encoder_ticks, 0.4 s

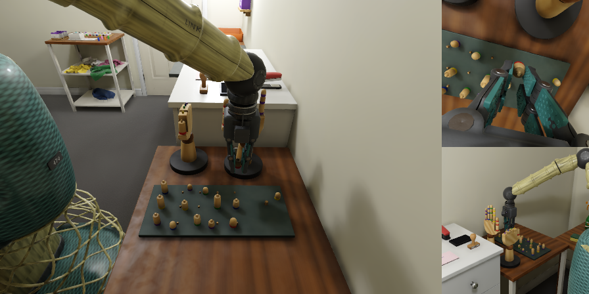R joints 145 13 32 100 -33 -57 132, 732 -63 125, 1 0 -100, 100 -3 1, 17. Torso joints 419. Base. Camera 674 -525 506, 2 81 -58, 100 -1 2
3693,2195,2409,3187,1668,1395,3552,17,419,0,0,2048

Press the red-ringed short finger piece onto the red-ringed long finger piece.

3792,2204,2448,3240,1714,1336,3580,0,419,0,0,2048
